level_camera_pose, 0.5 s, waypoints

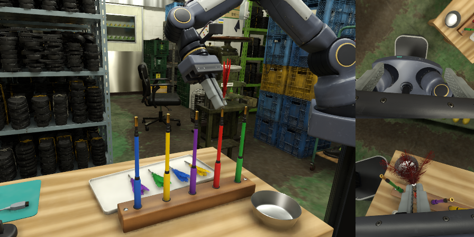R 103 126 562, 45 79 -41, -66 -1 -75, 6. L 526 -193 489, 0 100 0, -88 0 47, 110. Camera 384, 1 29 96, 100 -3 0
R526531390545579459434499425006 L632452372500600500412500547110

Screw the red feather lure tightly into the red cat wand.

R528531390494579439400500509000
